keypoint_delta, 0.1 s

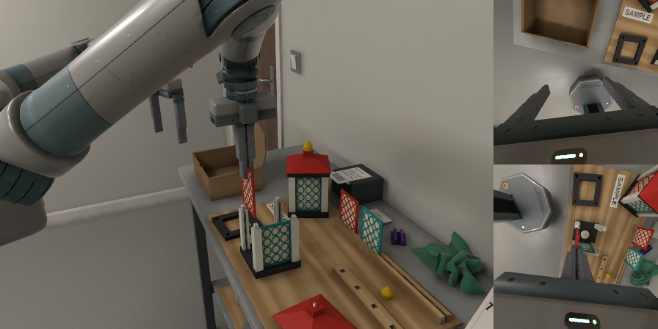R -20 379 821, 1 100 0, 95 0 33, 3. L -247 396 1153, 0 100 0, 64 0 -77, 128. Base. Camera 633, -2 40 91, 100 5 0

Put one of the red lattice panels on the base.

R500506500503501502495501500 L500500500499499499499499499
